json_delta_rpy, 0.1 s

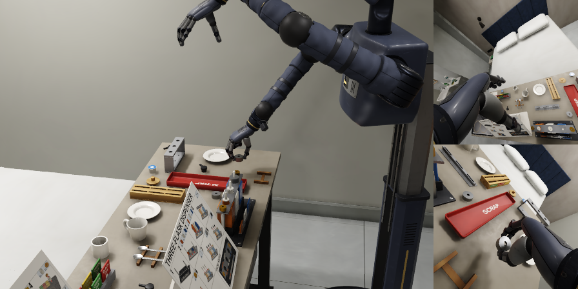R 415 -420 82, 0 0 -100, 100 -2 0, 29, tips 16 26 124, 24 70 125, 6 70 125, -10 41 57, -22 41 51. L 590 -110 676, 0 0 -100, -100 0 0, 96, tips 15 12 123, 21 -106 124, 4 -106 125, -13 -107 122, -28 -104 102. Base. Camera 755 1643 1183, -11 -89 -45, -99 13 -2

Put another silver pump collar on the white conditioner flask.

{"right": {"position": {"x": 6.1, "y": 22.0, "z": 10.9}, "rotation": {"roll": 0.0, "pitch": 0.0, "yaw": 1.7}, "grip": 0.15, "thumb": {"thumb_x": -0.1, "thumb_y": 1.2, "thumb_z": -0.5}, "index": {"index_x": -0.1, "index_y": -0.9, "index_z": -0.4}}}
